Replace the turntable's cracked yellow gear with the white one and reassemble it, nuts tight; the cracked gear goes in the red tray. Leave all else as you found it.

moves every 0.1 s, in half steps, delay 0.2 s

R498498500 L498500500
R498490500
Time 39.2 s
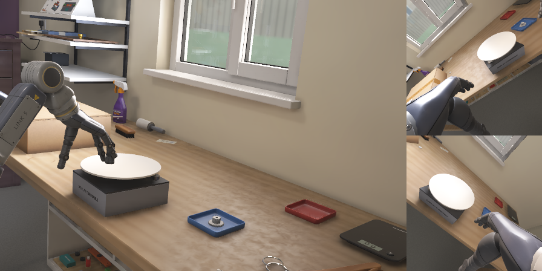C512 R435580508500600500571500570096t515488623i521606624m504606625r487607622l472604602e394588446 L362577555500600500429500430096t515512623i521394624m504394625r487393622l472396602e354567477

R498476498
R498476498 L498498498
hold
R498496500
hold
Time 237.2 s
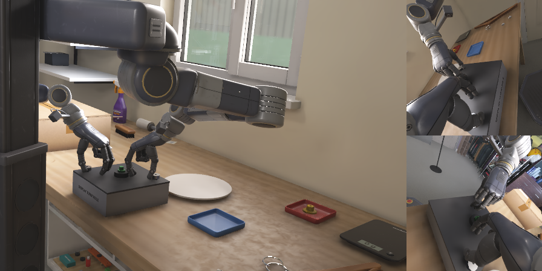C512 R463605568500600500404500529039t518520624i524575625m506575625r490540566l478540559e541536509 L427605569500600500400500508041t518481624i524425625m506425625r490459566l479461560e325549561

R535500517 L529500527t494498500e529496529
R542502500t497494501 L540498508t495494500
R535502479t498492501 L535498485t498494500
R519502463t500491501 L523498469t500494500
R496500456t502493501e511492478 L504498458t501495499
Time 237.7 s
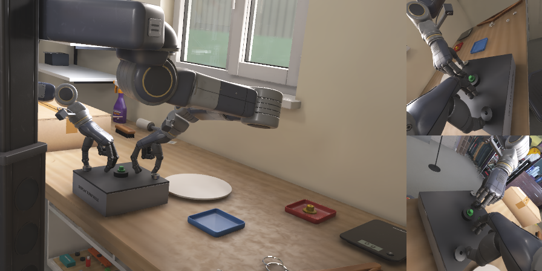C512 R468605575500600500404500530036t514524623i524575625m506575625r490540566l478540559e540538510 L430605577500600500400500508047t514487625i524425625m506425625r490459566l479461560e329548565

R476498459t505496501 L484500457t504497500
R463498473t506501501 L469502467t505500500
R458498492t506505500 L461504484t505504501
R465500513t504509500 L462504508t504507501
R479500531t501510499 L473502531t501509501
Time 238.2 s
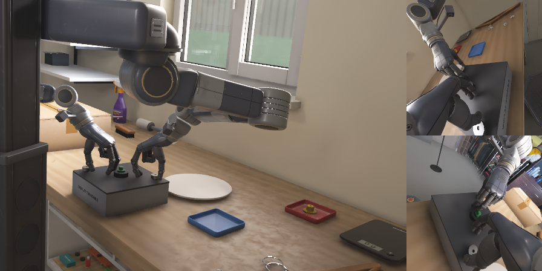C512 R468605567500600500405500530051t514509625i524575625m506575625r490540566l478540559e542537505 L431605568501600500400501509035t513475623i524425625m506425625r490459566l479461560e328549564

R501500538t498510499 L490502542t498509501
R523500537t493507499e494502512 L510502544t493508501e517494521
R535502523t493502500 L529500535t490503500
R542502504t493497500 L539498516t489495500
R535500479t495494501 L536498489t494491499
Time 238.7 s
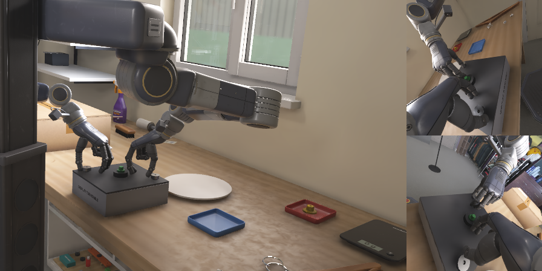C512 R464605573500600500405500530036t521524624i524575625m506575625r490540566l478540559e539538511 L426605574500600500400500508050t522490625i524425625m506425625r490459566l479461560e326548562

R517498463t497494501 L523498467t499493500
R496498456t500494501 L502498458t502496500
R474498461t503496500e504492492 L484500457t504498500
R461500474t507500500e498492510 L469502469
R456500492t509505500e489496528 L461504486t505505501
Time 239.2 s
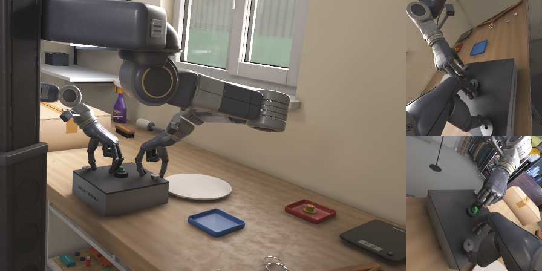C512 R471605570500600500405500530043t508517624i524575625m506575625r490540566l478540559e542538504 L434605572501600500400500508039t511480624i523426625m506426625r490459566l479461560e331549566

R463498513t507511500 L462504510t504507501
R479498533t503514500 L471504531t501509501
R498498542t499512499 L488502544t497509501
R520500539t494508499 L510502546t493508500e517492521
R535502525t492502500 L529500535t490502500
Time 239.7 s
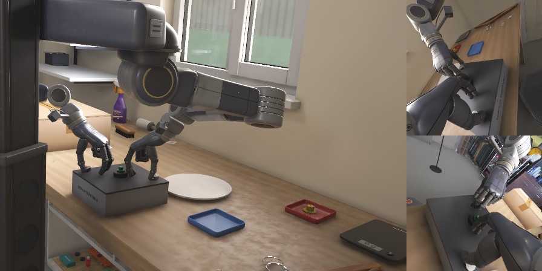C512 R463605569500600499405500530044t522516624i524575625m506575625r490540566l478540559e540537510 L426605570500600500400501509039t523479624i524425625m506425625r490459566l479461560e324548561

R542502504t493498500 L539500514t490494499
R533500481t495496501 L535498487t495492500
R513496463t498495501e513494472 L521498469t499497500i500501500m500501500
R509498462t501495501e513490474 L502498460t502494499i500503499m500503499r500500499l500500499
R519500475t505496501e509498478 L484500459t504498500i501498500m500499500r500501500l500500499
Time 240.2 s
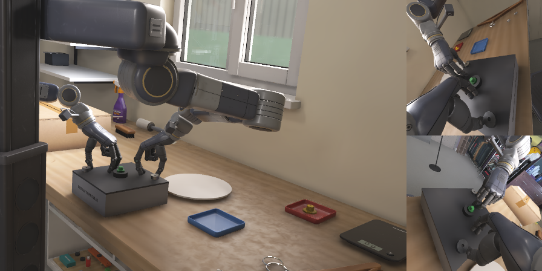C512 R471605574500600500405500530036t513524624i524575625m506575625r490540566l478540559e541539507 L433605576500600500400500508046t512486624i524425625m506425625r490459566l479461560e331548567

R521498487t506498500 L469504469t505500501l500500501
Rt502499500 L461504486t506505502l500500501
Rt501500500 L464504509t504509501i500499500
L473502531t501510501
L475502535t497510501
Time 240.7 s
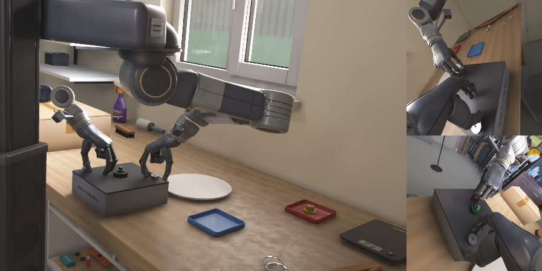C512 R475605568500600500404500530042t515518624i524575625m506575625r490540566l478540559e543538501 L429605568501600500400501509034t517474624i524425625m506424625r490460566l479461560e326548563

L469502523t494508500
L474500509t493503500
L486500499t496498500
Lt497496500
Lt499495500
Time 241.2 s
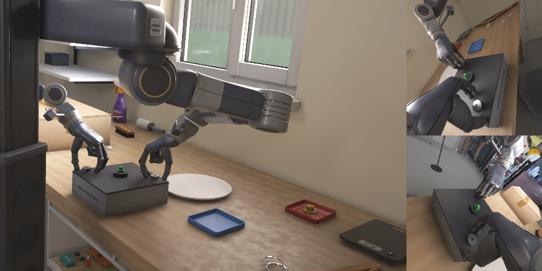C512 R474605569500600500404500530042t515518625i524575625m506575625r490540566l478540559e543538502 L422605573500600500400500508047t517487625i524425625m506424625r490460566l479461560e321547558

hold
Lt500497499
hold
R500500498500480500500t500504500i500498500m500499500 L500498500500482500500t500497500m500501500
R500500498500448500500t500508498i499496499m500496499r500500498l501500499 L500498498500450500500t500494500i499503500m500503500r500499498l500500498
R500498498500426500500t500503500i500498500m500498500r500500499l501500500e472508561 L498498496500426500500t501490499i499505500m500505499r500500497l501500497
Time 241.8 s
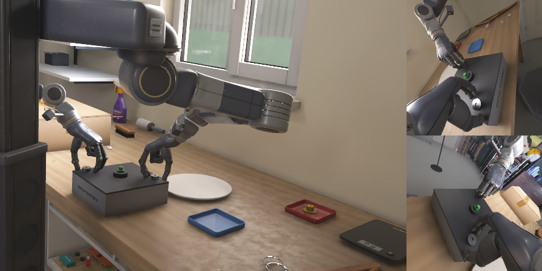C512 R474605568500600500404500530042t515518625i524575625m506575625r490540566l478540559e543538502 L421606573500600500400500508041t515481624i524425625m506424625r490460566l479461560e321547558

R500498498500416500500t500499500r500500501 L498498496500416500500t500501500i500500501m500501500r500500499l501500500
R498498500500412500500r500500501e455494580 L500498498500412500500i500499500r500500502l500500501e526600449
R498500500500410500500t500498500i500501500m500501500 L502498502502408500500r500500502
R500500500500416500500e449488570 L502498502502414500500l500500501
R500500498500444500500 L500498500502442500500
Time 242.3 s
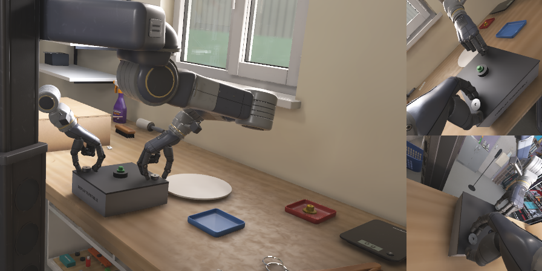C512 R475605568500600500407500464036t515521624i524573625m506573625r490540566l479540559e535540517 L421605573500600499416500446035t515477624i523427626m506427625r490460565l479461559e321560548

R500498498500474498500 L498498498502472502500
R500498496500490498500
hold
R500500498 L500500498500500500500
hold
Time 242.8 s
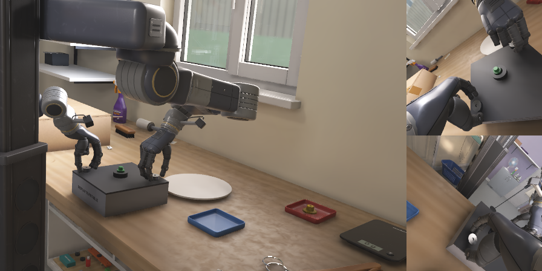C512 R475605568500600500432500427038t515520624i524574625m506574625r490540566l479540559e527538527 L421605573500600501449501414038t515479624i523426625m506427625r490460566l479461560e332575543

Rt500503500i500496500m500496500 Lt500497500i500504500m500504500
R498502494502502502500t500504500i500498500m500498500r500500499 L498502496498500500500t500496500i500501500m500501500l500500499
R498502492i500497500m500497500r500501500 L498504494t500492499i500503500m500503499r500500497l500500498
Rt500504500i500495500m500495500r500500501 L498502494t500496500i500504500m500505500r499500500l501500500
Rt500504500r500500501 Lt500497500m500504500r500500501l500500501
Ri500495500m500495500 Lt500503500i500504500m500504500
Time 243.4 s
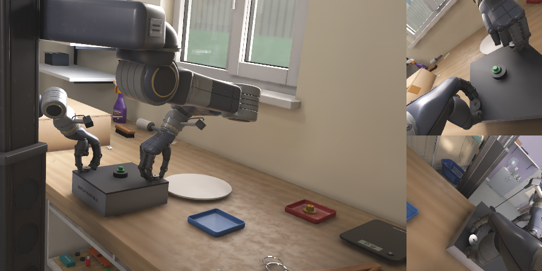C512 R474605568499600500432500427031t515524624i524570625m506570625r490541566l479540559e528538527 L421606573500600500449500414030t515474624i523429625m506429625r490460565l479461558e331575543

Rt500504500i500495500m500495500 Lt500503500i500504500m500504500
Rt500504500i500495500m500495500 Li500504500m500504500
Rt500499500i500495500m501500500 Li500504500m500504500
Ri500495500m500501500 Li500504500m500504500
R500500498t500505499i499499499m500497499r500500499 Lt500499500i500501500m501500500
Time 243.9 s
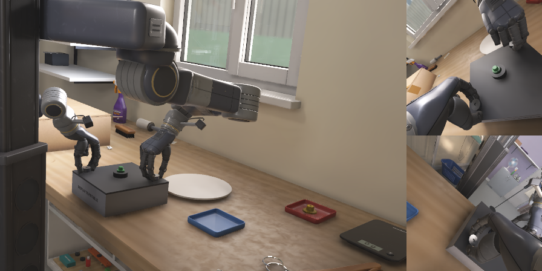C512 R474605568499600500432500427020t515528625i524563626m506564626r490540567l479540559e528538527 L421606572500600500449500414025t515476624i523436625m506436625r490460566l478461560e331575543

Rt500510498i499497498m500494498r500500497l500500498 Lt500494499i500502499m500501499r500500499l500500499
Rt500508499m500496499 Lt501490498i499504498m500503498r500500497l501500497
Ri499496499m500496499r500500497l500500497 Lt501490498m500504498
R500498498500510500500t500507498m499495498r500500497 L500500498500510500500t501491498i499506498m500505498r500500497l501499497
R500500496500550500500t500508498r500500497l501500498e529506463 L500500498500550500500i500506499r500500497l501499497
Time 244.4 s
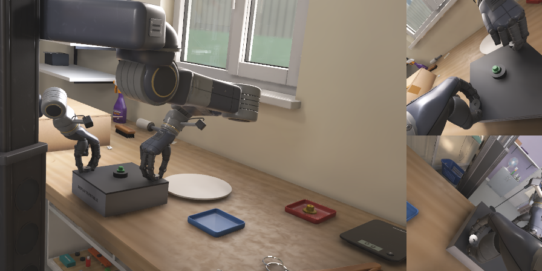C512 R474606568499600500432500427019t515529624i524562625m507564626r490540564l479540558e528538526 L421606572500600500449500414020t515472623i523437625m506437625r491460564l479461558e331575543

R500500496500586500500r500500497l501501498 L498500498500588502500
R500498498500594500500t501508498r500500497l500501498e549510424 L498500496500596500500r500500497l500500498
R502498498500590502500t502509498i500496499l500500498 L498502496498590500500l500500498
R502498498500584502500t502510498m500494498r500501497l500500498e537500427 L498502498498584500500t500492498r499500497l500500498e494402558
R502498498500582500500t502510497i499494498m500493497l500501498 L498502498500582500500
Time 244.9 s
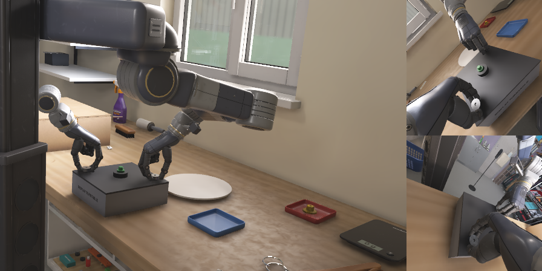C512 R474606567500600500402500479019t514529624i523562625m506564625r490540560l479541554e537540514 L421606573499600500409499459019t516471623i524437625m506438625r491460560l479460554e320557550

R502498498500578498500m500492497e524476451 L498502498500580500500r500499498l500499498
R502500498500570500500r500501499l500501499e521454467 L498500498500572500500
R502500498500564500500 L498500498498564498500
R504498498500560498500 L498500498498560500500r499499499l500499499
R502500496500558498500r499501499l500500499e504476494 L498500498500560500500
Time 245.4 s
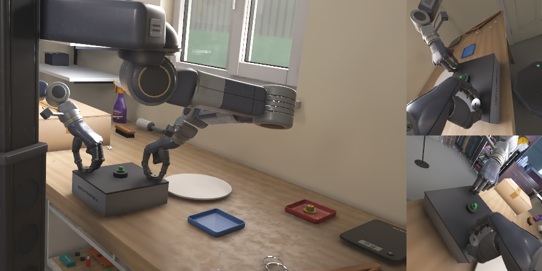C512 R474606567499600500413499550018t515530624i524562625m506565626r490541557l478542552e545535499 L421606573500600500404500530019t516471623i524436625m506438625r491459557l479459551e323541563

R502500496500558498500e503534476 L498500498500560500500
R502500496500560500500 L498500498500562500500t499493499r500498500
R502500496500562498500 L498500498502562502500
R502500496498574496500 L498500500502576502500e568490545
R504500496498592498500t501507498i499494498r500501500 L498500500500592500500t500494498m500504499
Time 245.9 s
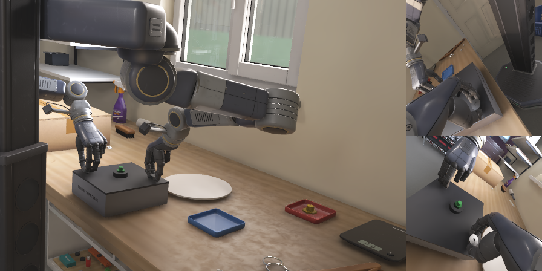C512 R474606567498600500453499588018t515531624i524562625m506565626r490542556l478542551e546537494 L421606573501600499436501577019t515471624i524436626m506438625r490458556l478458551e334544571

R504498496500574498500t501503499i500497499m500496499 L500500500500572500500t500497499i499503499m500502499e569486535
R504498496500534498500t500499500i499500500m500501500r500499500 Lt500501500i500499500m500500499
R504498496500508496500t499498500i500501500m500502500r500499500 L498500500502506502500t500502500i500498500m500498500
Rt499497500i500502500m500503500 Lt500504500i500498500m500497500
Rt499496500i500503499m500503499 Lt500505500i500497500m500496500
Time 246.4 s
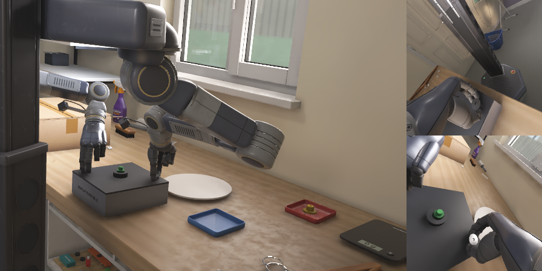C512 R474605567498600501505500600021t515530624i524564626m506567626r490542556l478542551e538557495 L422606573500600499484501599021t515472624i524435626m506436625r490457556l478458550e349541580

Rt500493500i499508499m500506499r500499502l500500502 L498500498500500500500t500507501i500492500m500492500r500501502l500500502
Rt500494501i499509500r500499506l500499503 Lt500504500i500491499r500503504l500501503
Rt500495501i500506500m500503500r500499505l501498506 Lt500503500i500492499r500501503l501502506
Ri500501500l501499504 Lt500502500i500498500r500501507l500501503
Rr500500502l500500502 Li500501500l501502503
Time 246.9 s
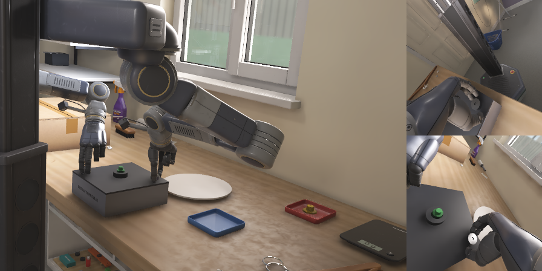C512 R474605567500600500505500600036t515522624i523574625m506574625r490541560l478541553e538557495 L421606573500600499484501599036t515478624i524426625m507428625r490459559l478459553e350541580

Ri500499500r500500502l500500502 Li500502501l501501503
Rr500500502 L500498500r500500502
R498500498500468500500r500500502 L500498500500468500500l500500502
R498500498500426500500r500500502l500500501 L500500498500426500500e435514467
R500498498500416500500r500500502 L498498496500416500500l500500501
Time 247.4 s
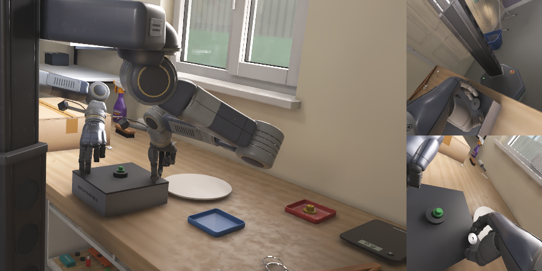C512 R474606567500600500502500600038t514520625i524574625m506574625r490541564l478540558e538557495 L421605573500600499481500598038t515480624i524426626m507427625r490460566l479461558e350541580

R500498498502428500500l501500501 L498498496500428500500
R500498500502436502500 L498500498500438500500e447504464
R502498500500440502500 L498500500500440500500
R502498502500442500500l500499501e499466522 L500498498500442500500
R500498500502444500500e496524506 L500498498502444500500e461494470
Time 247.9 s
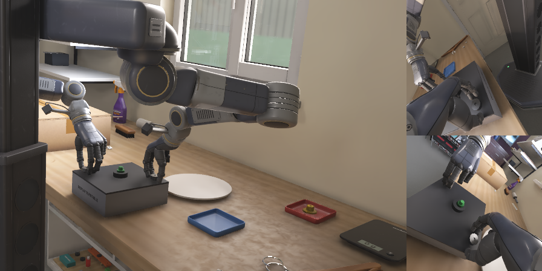C512 R474606567500600500438500579038t515521625i524574625m506574625r490541566l479540559e546533496 L421605573500600499423500564038t515480624i524426626m507427625r490460566l479461559e333544570

R498498498502444500500e490564500 L498498498502444500500
R500498498500436500500e482582507 L498500498500438500500
R500498498500424500500 L500502496500428500500e471516463
R498500498500418500500 L500500496500420500500e478568441
R498500500502416500500 L500500498500416500500e493592436
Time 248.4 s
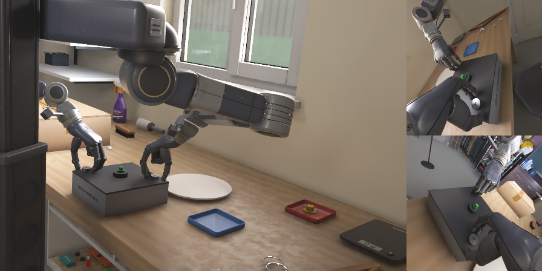C512 R475605567500600500405500532038t515521625i524574625m506574625r490541566l478539560e544540498 L421605573499600500401500511038t515480624i524427626m506427625r490460566l479461559e322541562

R498500500502414500500 L498500500500412502500
R500500500500408500500 L500500500500408502500
R500500498500400498500e444484590 L500500502502400502500
R500498498500420498500 L500498502502418502500
R500498498500456498500 L498498500502454500500
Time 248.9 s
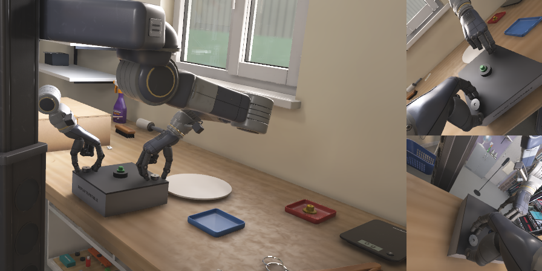C512 R474605568499600500413499451038t515521625i524574625m506574625r490541566l478539560e535543516 L421605572500600499425499434038t515480624i524427626m506427625r490460566l479461559e322564546

R500498498500484500500 L498500498502482502500
hold
hold
R500500498
Rt500501500m500499500 Li500502499
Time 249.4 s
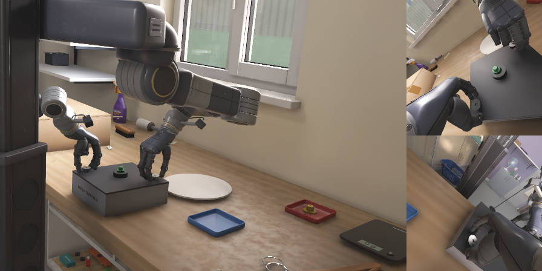C512 R474605568499600500431500427038t515521625i524574625m506574625r490541566l478539560e528540526 L421605572500600500449500414038t515480624i524427626m506427625r490460566l479461559e332576542

R500502498t500503500 Lt500499500i500503499
R500502496502498498500t501507499i500497500m500497500r500500499l500500499 L500502498t501494499i499504499m500502499r500500499l500500499
Rt500505500i500496500m500495500r500499500l501500500 Lt500496500i500504500m500504500r500501500l500500501
R500500498t500504500i500496500m500495500 Lt500497501r500501500
Rt500503500i500496500m500495500r500500501 Lt500498501i500503501m500503501r500500501l500500501
Rt500504500i500496500m500495500 Lt500496500i500503500m500504500
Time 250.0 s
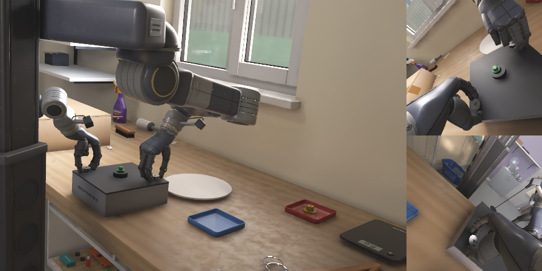C512 R474606567500600501432501427029t515526624i524570625m506570625r490540566l479539559e528540526 L421606573500600500448500414030t515476624i524431625m506430625r490460566l479461560e332576542

Rt500504500i500496500m500495500 Lt500495500i500504500m500505500
Rt500499500i500495500m500495500 Lt500495500i500505500m500505500
Ri500495500m500499500 Lt499500500i500504500m500504500
Ri500495500m500500499 Lt500501499i499500500m500505500
Ri500495500 Lt500496499i500502500m500501500r500500499
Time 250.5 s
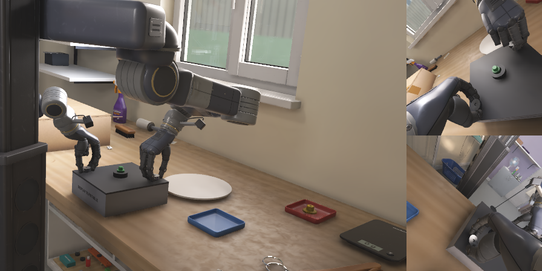C512 R474606568500600501432501427022t515527625i524564625m506564626r490540566l479539560e528540526 L421605572500600500448500414022t515473625i524436626m506436625r490460567l478461560e332576542

Rt500502500i500499500m500499500 Lt501490498i499504499m500501499r500500498l501499498
Rt500506499i499498499m500497499r500500499l500500499 L498500496t501488498i500505499m500502499r500500497l501500497
Rt500510498i499497499m500495499r500500497l500500498 Lt501490498r500500497l501500497
Ri499496499l500500497 Lm500504498r500500497l501500497
Ri500495499r500500497 Lt501492498i499505498r500500497
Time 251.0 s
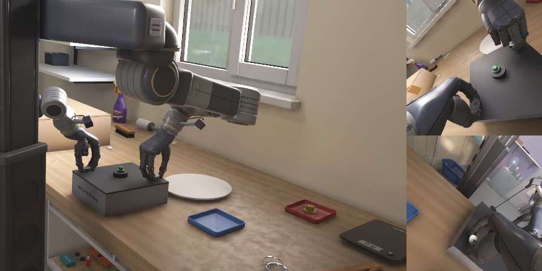C512 R474606568500600501432501427020t515528625i524561625m507564625r490540566l479539559e528540526 L421605572500600500448500414020t515471624i524436626m507436625r490460564l479461558e332576542

R500500498500528500500r500500497l501501497e517500481 L500502498498530500500r500500497l500500498
R500500498500572500500m499495498r500500497 L500502498498574500500r500500497l500500498
R500500498500594500500t501509498r500500497l501501498e551516422 L500502496500596500500
R502500498502594502500t502510498m499494498r500500497l500500498 L500502496500594500500t499490498i499506499r500499497l500499498e454388554
R502500498502590502500t502512497i499495498m500493497l500500498 L500502496498590498500t499489497m499504498l500499498
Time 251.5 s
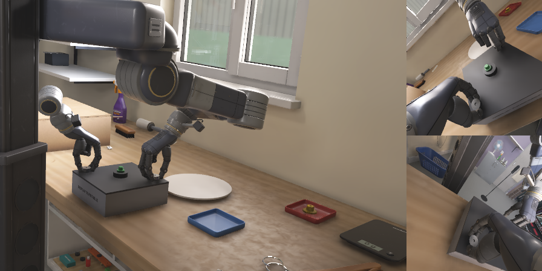C512 R474606567501600500411501455018t514528624i524560625m506563625r490540561l479540555e532541520 L421606572499600499422499438019t516471624i524436625m507437625r490460560l479461554e325568545

R502500498500586500500r500501497l500500498e533500429 L498502498498586498500i499507498e500420552
R502498498500584500500l500501498 L498502500500584500500r499499499l500499499
R504500498500580500500t503510497i498494498e522478451 L500500498500582500500m500504499l500499499
R504500498500574500500r499501499l500501499 L500500496500578500500r500499499
R504500496500572498500e511490470 L500500496500574498500t497491497i499510497r500499499l500499499
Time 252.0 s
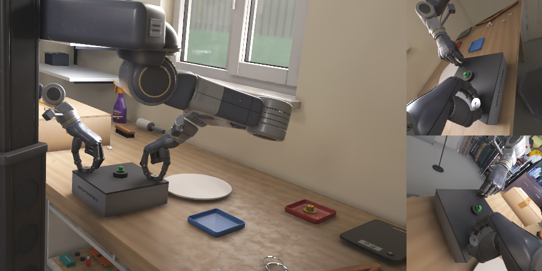C512 R474606567500600500406500535018t514530624i524561625m507564625r490541557l479540552e543542500 L421606573499600500401499514018t517470624i523434626m506438624r490459557l479459552e321544559

R502500496500572498500e500544460 L500500496498574500500
R502500496500574500500m499491497r500502499l500501500e484578461 L500500496500576500500t495491498r500498499
R504500496500578498500 L500500494500580500500
R504500496500588498500 L498500494500590502500t493491498i499510498
R504500496500598498500t501507499i499493498m500493498 L500500498502598500500t493491497i499507498m501503499e590484552
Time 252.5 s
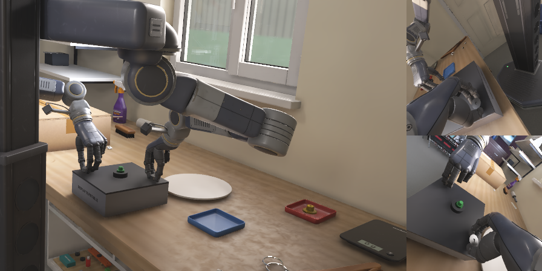C512 R474606567499600500450500587018t516530624i524562626m506565626r490542556l478542551e543548490 L421606573501600500434501575018t519470624i524435625m505439624r490457556l478458551e333545570

R506498496500572498500t500503499i500497499m500497499 L502500500500570500500t497496499i500502500m500502500
Rt500499500i500501500m500500499 L500500500500528502500t503500500i500498500m499500500
R504500494500506496500t499498500i499502500m500502500 Lt502502500i500498500m500498500
Rt499497500i499502500m500503500 Lt501503500i499497500m500497500
Rt499496500i499502500m500503500 Lt501504500i500496500m500496500
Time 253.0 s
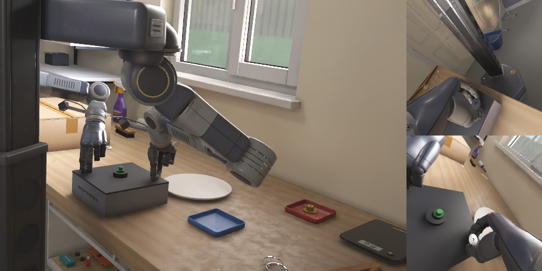C512 R474605568499600501505499600021t516529624i525564626m506566626r490543556l478542551e534566490 L422605573500600499485501599020t519471624i524434626m505437625r490457555l478458551e349542579

R502500498t500492500i500509499m500507499r500500503l501498502 Lt499507500i500494500m500491500r500500503l500501503
Rm500505499r500498506l500499503 Lt497507500i500495500m501492500r500502506
Ri500507499r500499504l501498505 Lt496507500r500503507l501502506
Rt500498500i500501500r500498505l500499504 Lt496505500r500501504l500501503
Ri500499500r500499505 Lt496503500r500500502l500500503
